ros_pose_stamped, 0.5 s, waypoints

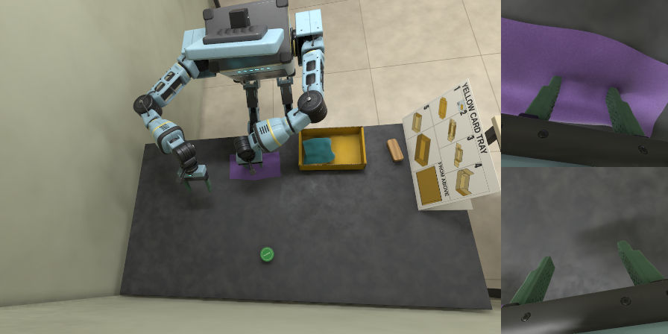R 660 -261 914, 48 1 -88, 1 -100 -1, 84. L 525 -38 821, 0 0 -100, 4 -100 0, 60. Base. Camera 1005 218 2036, -36 -20 -91, -2 98 -21
right_pose: {position: {x: 0.6605, y: -0.2608, z: 0.9145}, orientation: {x: -0.969, y: -0.002, z: -0.247, w: 0.005}}
right_gripper: {position: 0.0844}
left_pose: {position: {x: 0.5251, y: -0.0385, z: 0.8209}, orientation: {x: 1.000, y: 0.020, z: 0.001, w: 0.002}}
left_gripper: {position: 0.0597}
base: {forward: 0.0000, left: 0.0000, turn_left: 0.000}

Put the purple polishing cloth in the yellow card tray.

right_pose: {position: {x: 0.6604, y: -0.2609, z: 0.9146}, orientation: {x: -0.969, y: -0.002, z: -0.247, w: 0.005}}
left_pose: {position: {x: 0.5253, y: -0.0379, z: 0.8111}, orientation: {x: 1.000, y: 0.020, z: 0.002, w: 0.002}}
base: {forward: 0.0000, left: 0.0002, turn_left: 0.000}
